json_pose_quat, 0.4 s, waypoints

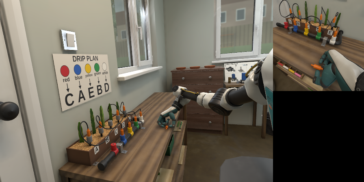R 493 -548 -1, -12 47 -87, 97 24 0, 13, tips 17 27 106, 17 67 107, 7 43 75, -10 41 66, -21 40 59. Base. Camera 191 327 409, 48 -86 -18, -88 -47 -8
{"arm": {"position": [0.493, -0.548, -0.001], "rotation": [0.198, -0.598, -0.761, -0.156], "gripper": 0.013, "thumb": [0.017, 0.027, 0.106], "index": [0.017, 0.067, 0.107], "middle": [0.007, 0.043, 0.075], "ring": [-0.010, 0.041, 0.066], "little": [-0.021, 0.040, 0.059]}, "base": [0.000, 0.000, 0.000]}

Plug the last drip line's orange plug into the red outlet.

{"arm": {"position": [0.493, -0.549, -0.003], "rotation": [0.196, -0.599, -0.761, -0.153], "gripper": 0.009, "thumb": [0.017, 0.032, 0.106], "index": [0.017, 0.063, 0.107], "little": [-0.021, 0.040, 0.060]}}
